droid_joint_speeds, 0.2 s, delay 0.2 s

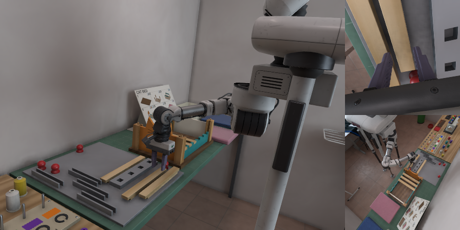R joints 72 85 -101 135 -101 86 -26, 572 -25 820, 0 0 -100, 100 -1 0, 35. Torso joints 633. Base. Camera 100 805 1318, 44 -85 -27, -87 -48 10

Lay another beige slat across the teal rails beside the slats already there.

[-0.41, -0.06, 0.11, 0.03, 0.04, 0.13, 0.43, 0.68, -0.003, 0.000, 0.000, 0.00]
